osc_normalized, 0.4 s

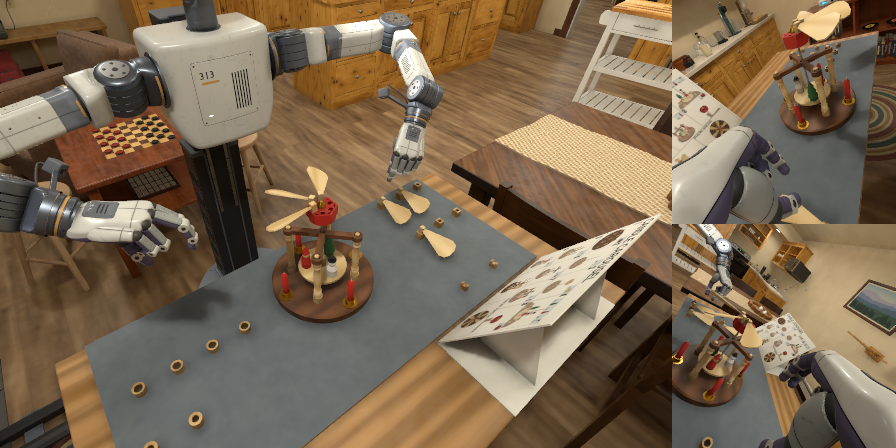R 517 -305 292, 19 36 -91, 43 81 41, 70, tips 15 4 124, 24 89 125, 7 89 126, -10 40 66, -21 39 60. L 451 287 161, -15 -20 -97, -70 72 -4, 12, tips 15 -28 125, 15 -66 125, 6 -43 74, -10 -40 66, -21 -39 59. Base. Camera 1019 -355 746, -57 46 -68, 61 79 2

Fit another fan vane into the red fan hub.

[0.000, 0.000, 0.000, 0.000, 0.000, 0.000, -0.46, 0.000, 0.000, 0.000, 0.000, 0.000, 0.000, 0.000, 0.000, 0.000, 0.000, 0.000, 0.000, 0.000, 0.000, 0.000, -0.046, 0.249, -0.180, -0.015, -0.002, -0.451, 0.74, 0.000, 0.000, 0.000, 0.000, 0.000, 0.000, 0.000, 0.000, 0.000, 0.000, 0.000, 0.000, 0.000, 0.000, 0.000, 0.000, 0.000, 0.000]
